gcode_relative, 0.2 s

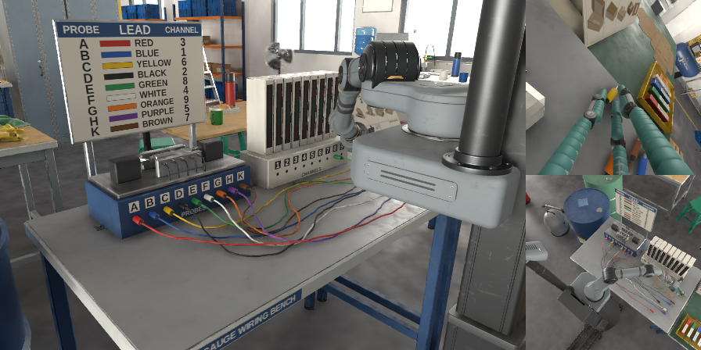R 556 -583 23, 4 -81 -59, 3 -59 81, 26. Base. Camera -257 768 480, 69 -65 -33, -69 -73 0

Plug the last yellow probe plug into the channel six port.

G91 G1 X0.3 Y1.6 Z-0.1 A-0.2 B-0.1 C0.0 S0.1
